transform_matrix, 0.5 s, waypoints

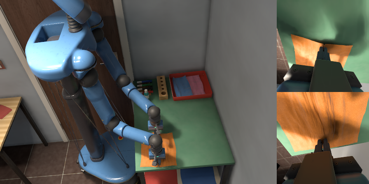R 411 -448 794, 0 -1 -100, 100 -5 0, 8. L 420 -250 813, 1 -1 -100, 100 -4 1, 2. Base. Camera 418 -1282 2217, -5 72 -69, 99 -3 -11
right matrix: 0.045 0.999 -0.002 0.411 0.999 -0.045 -0.006 -0.448 -0.006 -0.001 -1.000 0.794; gripper: 0.008
left matrix: 0.043 0.999 0.007 0.420 0.999 -0.043 -0.011 -0.250 -0.011 0.007 -1.000 0.813; gripper: 0.002
base: 0.000 0.000 0.000

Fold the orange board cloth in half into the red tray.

right matrix: 0.046 0.999 -0.001 0.411 0.999 -0.046 -0.005 -0.448 -0.005 -0.001 -1.000 0.792
left matrix: 0.043 0.999 0.006 0.420 0.999 -0.043 -0.006 -0.249 -0.005 0.006 -1.000 0.816; gripper: 0.001
